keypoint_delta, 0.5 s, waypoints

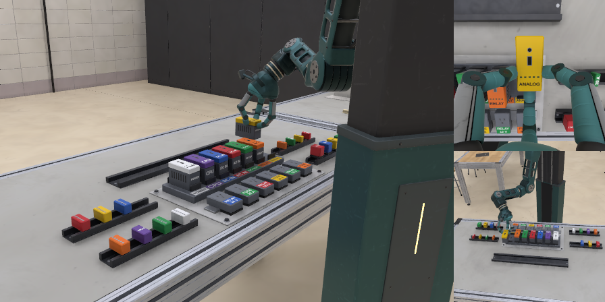R 91 323 1286, -20 96 18, 93 13 35, 32, tips 0 -26 151, 23 13 152, -17 10 150. Base. Camera 1245, 1 31 95, 100 -2 0

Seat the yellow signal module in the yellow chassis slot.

R537524448514502504487498494t500536477i457473461m536480470 B500500500
